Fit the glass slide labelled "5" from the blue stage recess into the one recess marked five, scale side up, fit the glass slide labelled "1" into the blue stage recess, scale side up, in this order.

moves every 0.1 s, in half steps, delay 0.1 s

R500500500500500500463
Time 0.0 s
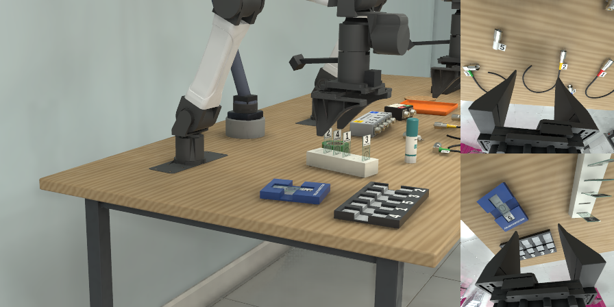C513 R548567590499600502559499581075 L634569709498600500558501581075

R500506489496494493500
R500516475490486484500
R500526460483476475500
R500528446479470465500
R496526436473466456500
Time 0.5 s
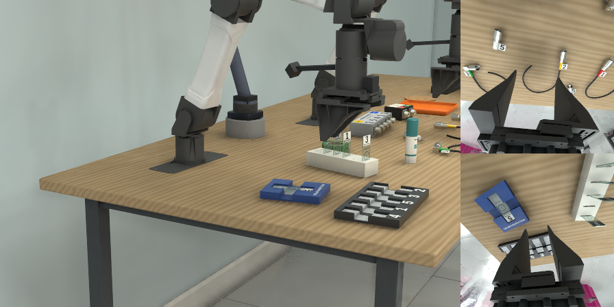C513 R546571588501600501555499584038 L634569709498600500558501581075

R488530429472462452500
R477536429470458451500
R466540432472458452500
R463540438474462455500
R463536444477468460500
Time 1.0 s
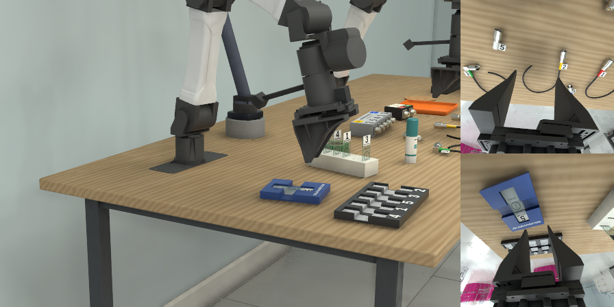C513 R537580580523597492540498592038 L634569709498600500558501581075

R472530458483478469500
R479526476489488480500
R490518490494494489500
hold
hold
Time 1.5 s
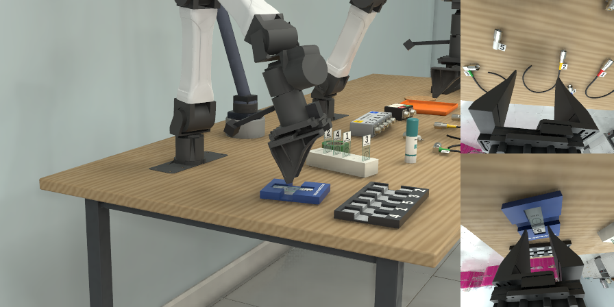C513 R530587575533594490533499594038 L634569709498600500558501581075

R506494497
hold
R503504500
R504520501500496497500
R504530501
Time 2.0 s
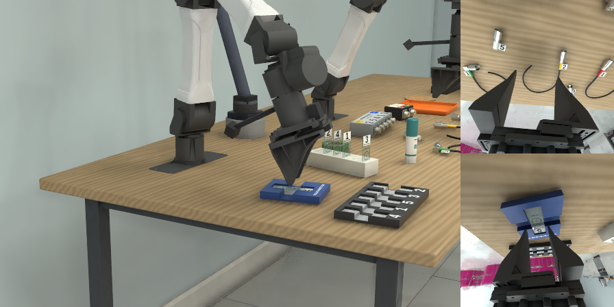C513 R530588575534593489533499594038 L634569709498600500558501581075

R503536503
R501538504501496499500
R499538507504496501500
R499532507
hold
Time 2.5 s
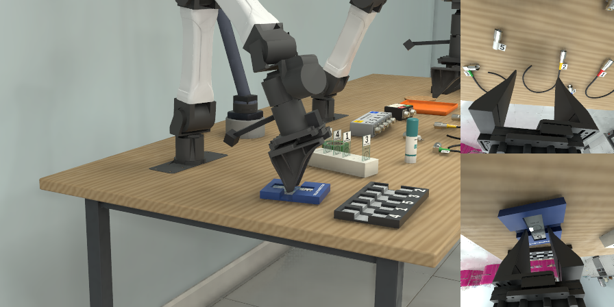C513 R530592575535593490532499595038 L634569709498600500558501581075

hold
hold
R499514504503498500485
hold
hold
R499514507
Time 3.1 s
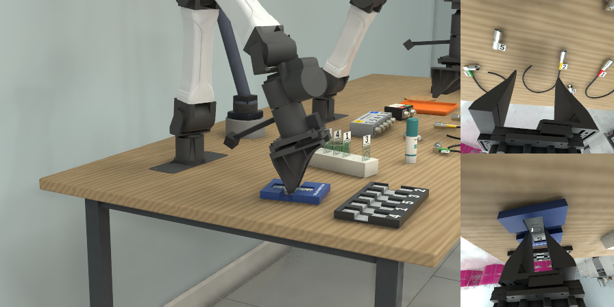C513 R530592575535593489532499595025 L634569709498600500558501581075

hold
R499514507503498500497
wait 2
R501494501501498499500
R503476500500498497500
R501466499
R501458499499500499500
R503448492496506501500
R511444483490512504500
R535456465487518510500
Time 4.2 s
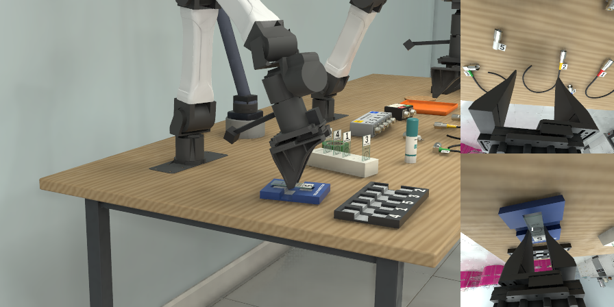C513 R530589575534593490532499595025 L634569709498600500558501581075

R562474449484522518500
R590488440485522521500
R603508439486520525500
R602514446487520527500
R597512450487518527500
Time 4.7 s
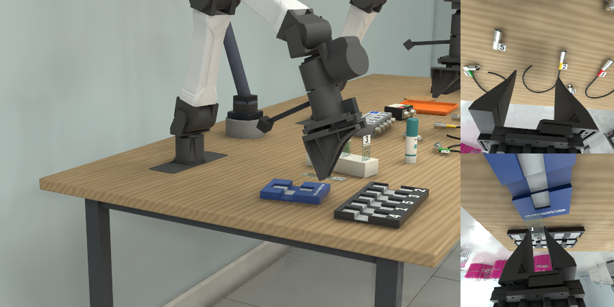C513 R546584565527594478539510592025 L634569709498600500558501581075

R593512454487516524500
R583518462490512521500
R558526476
R531534491500506514500
R507530501503504511500
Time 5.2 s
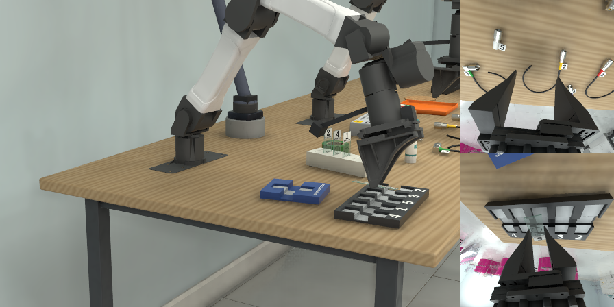C513 R565586557518594470542521588025 L634569709498600500558501581075

R496522504
hold
hold
R501516493499500504500
R501522490497498506500
R501528490
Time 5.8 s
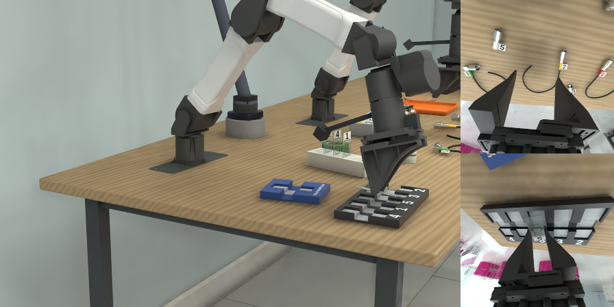C513 R565588557515594471542521588025 L634569709498600500558501581075

R503532492499498504500
hold
hold
hold
R501520496
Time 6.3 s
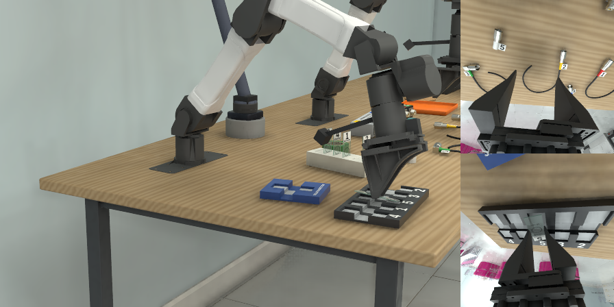C513 R565590556514594470542522588025 L634569709498600500558501581075

R501520499501498504500
R500522506506498503500
R504522513508498500500
R517522517511498491500
R533522518514502483500
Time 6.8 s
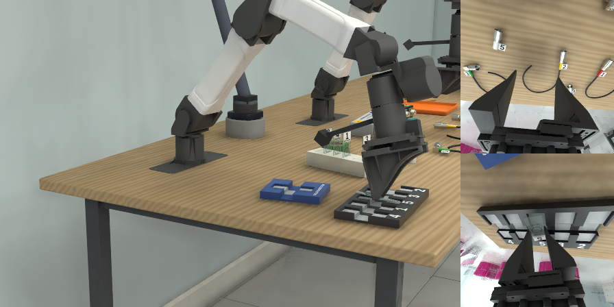C513 R566590557514595471541521589025 L634569709498600500558501581075

R533524515518502479500
R528524511523504474500
R523512508525502469500
R520502506523500466500
R511498503
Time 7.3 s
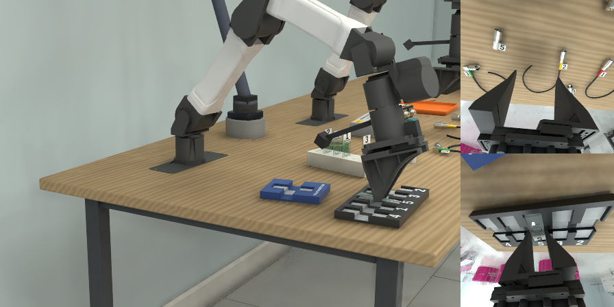C513 R567591557522595478545510589025 L634569709498600500558501581075

R504496499
R501492499
hold
R503492500
hold
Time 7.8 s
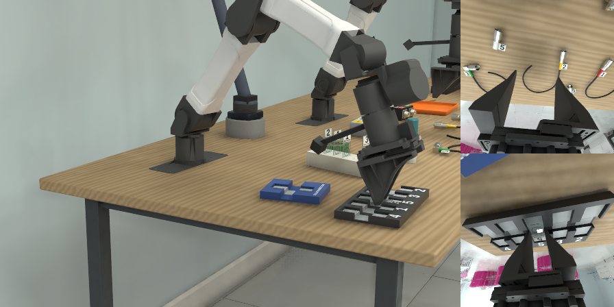C513 R567592557530594484545501589025 L634569709498600500558501581075

R500500500500500500500
hold
hold
hold
R500500500500500500511
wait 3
R499498499
R496480499499500499500
R490456501499500501504
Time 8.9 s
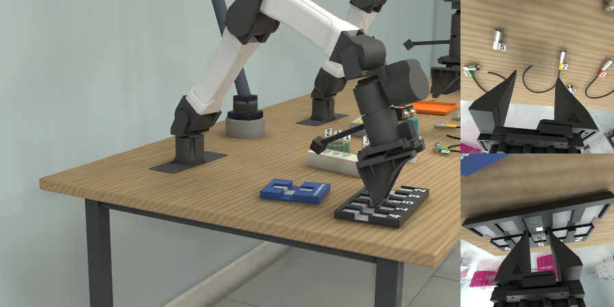C513 R567592557530594484545501589036 L634569709498600500558501581075

R484436513500506506500
R483416528503512508500
R478410559504520513500
R468414598510524518500
R468420632513526524500
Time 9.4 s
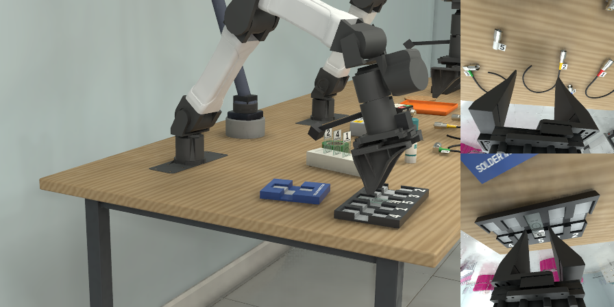C513 R564586560525596485549501587040 L634569709498600500558501581075

R471426651516526527500
R469428656518526527500
R471424649517528525500
R469424639516530524500
R473424632514530520500
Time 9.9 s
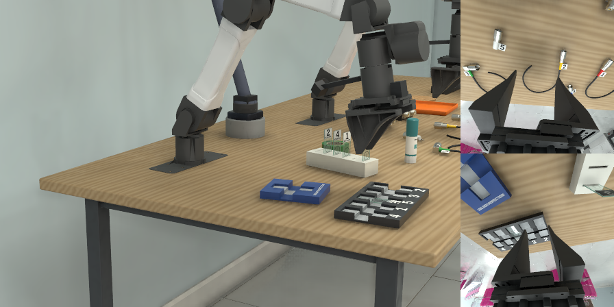C513 R563574586512599492557500582040 L634569709498600500558501581075

R478436636516530518500
R481454644518530518500
R483472644520526517500
R485488634518522516500
R485498603514514511500
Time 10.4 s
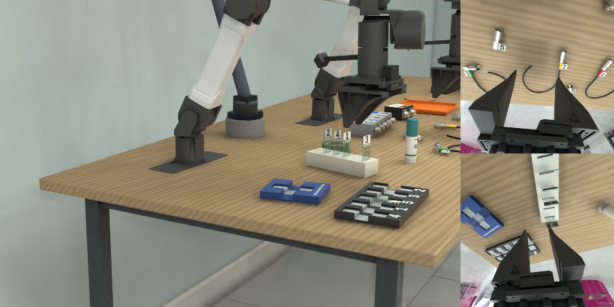C513 R561568610500600501566500575040 L634569709498600500558501581075

R486502565507508507500
R490498533504504501500
hold
hold
hold
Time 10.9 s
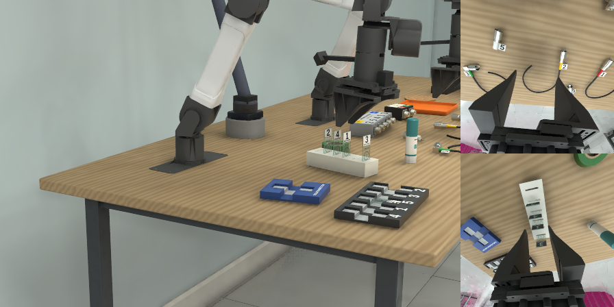C513 R559570620494600505568500573040 L634569709498600500558501581075

R507504493497504494500
R513520484494506494500
R514526483493506493500
R513528484494506494500
R507526487
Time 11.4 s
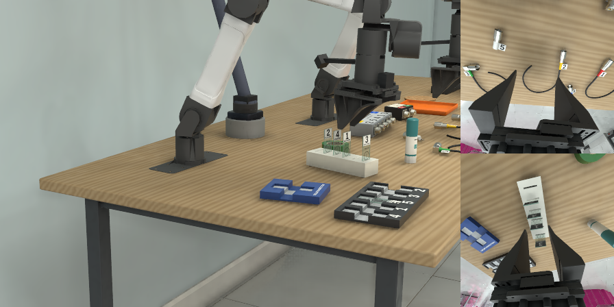C513 R560571619495600504569500573040 L634569709498600500558501581075

R500522492497504500500
hold
hold
R497508494
hold
R497508494
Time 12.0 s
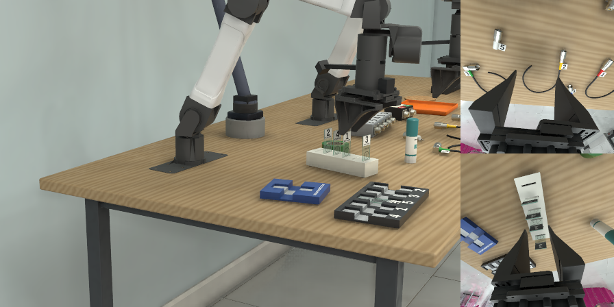C513 R561574618496600503569500572040 L634569709498600500558501581075

R497510494499502504500
R497514494499500504500
R497516494499498507500
R494516494
R493518496500498508500
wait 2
R496512496
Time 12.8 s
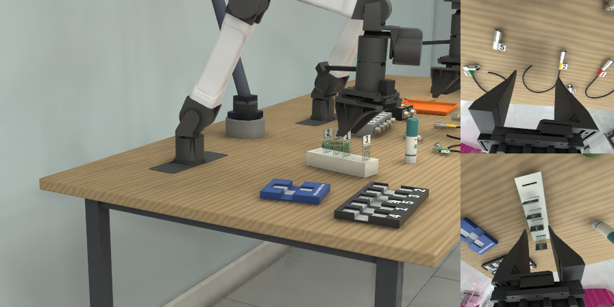C513 R561575618495600503569501572040 L634569709498600500558501581075

hold
R496510496500498506484
hold
hold
R496510496499498504497
R496508496
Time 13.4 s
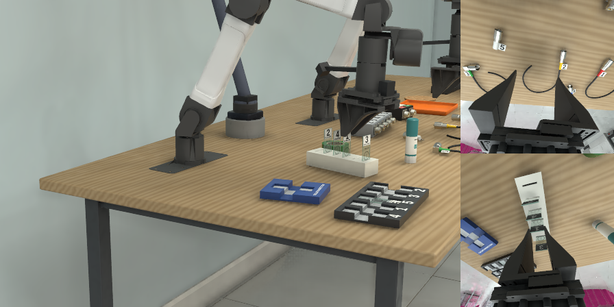C513 R561575618494600503569501573025 L634569709498600500558501581075

R493500496500498506500
R490490496500498506496
R489480497500498506508
R490470499
R490456499
R492448497499498501500
R496456496
R500470494
